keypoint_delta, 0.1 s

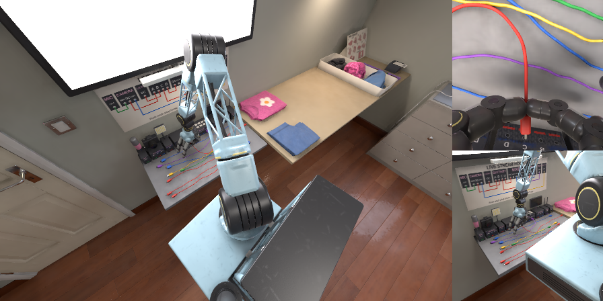R -245 933 719, -5 100 1, -68 -3 -73, 0, tips 0 -13 158, 30 96 176, 0 7 161, -30 96 176. Base. Camera 994, 0 81 59, 100 0 0

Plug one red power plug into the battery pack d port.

R501518518502500503498500506t500511494i500499501m500482488r500499500 B500500500
